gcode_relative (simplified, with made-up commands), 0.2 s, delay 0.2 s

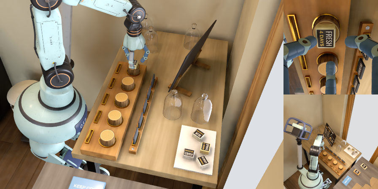R 250 170 112, 0 1 -100, 86 -50 0, 51, tips 0 -34 147, 29 17 147, -29 17 146. Base. Camera 524 -864 1013, -16 67 -72, 97 23 0

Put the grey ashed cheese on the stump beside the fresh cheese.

G91 G1 X33.5 Y-41.1 Z9.5 A-0.2 B0.1 C2.3 S51.8
